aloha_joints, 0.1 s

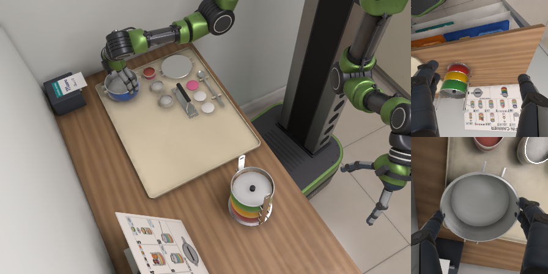R joints 11 19 83 -37 -86 -113, 587 -382 65, 0 0 -100, -18 98 0, 119, tips 0 -68 146, 12 68 147, -12 67 147. L joints 58 -8 137 16 -85 -161, 343 476 204, 38 -19 -91, 45 89 0, 126, tips 0 75 145, 12 -74 147, -12 -74 147. Torso joints 658. Base. Camera 879 571 1139, -30 -44 -85, -79 62 -4
[1.019, -0.144, 2.385, 0.276, -1.477, -2.814, 1.00, 0.000, 0.075, 0.145, 0.012, -0.074, 0.147, -0.012, -0.074, 0.147, 0.183, 0.331, 1.441, -0.649, -1.497, -1.974, 0.94, 0.000, -0.068, 0.146, 0.012, 0.068, 0.147, -0.012, 0.067, 0.147, 0.658, 0.000, 0.000, 0.000]

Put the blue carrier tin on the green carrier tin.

[1.020, -0.144, 2.385, 0.276, -1.477, -2.815, 1.00, 0.000, 0.075, 0.145, 0.012, -0.074, 0.147, -0.012, -0.074, 0.147, 0.183, 0.337, 1.498, -0.647, -1.549, -2.012, 0.83, 0.000, -0.055, 0.149, 0.012, 0.055, 0.150, -0.012, 0.054, 0.150, 0.658, 0.000, 0.000, 0.000]
